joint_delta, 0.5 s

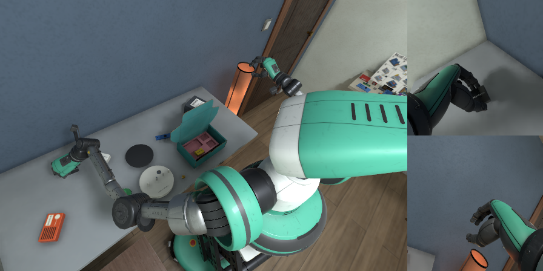R joints 4 67 8 125 -155 27 -134, 545 -301 403, 81 15 -56, 55 10 83, 28, tips 14 16 124, 21 58 125, 4 59 125, -10 40 66, -21 39 60. L joints 35 41 -14 58 -1 -77 98, 529 620 61, 24 12 -96, 17 -98 -8, 37, tips 17 -2 125, 21 -54 124, 5 -54 123, -10 -40 67, -21 -38 61. Torso joints 355. Base. Camera -63 390 904, 49 -40 -78, -47 -87 15

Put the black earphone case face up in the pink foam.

R500500500500500500500501t500500500m500500500r500500500l500500500 L220635543898526433511485t500495500i500503499m500503498r500500500l500500500 B500500500
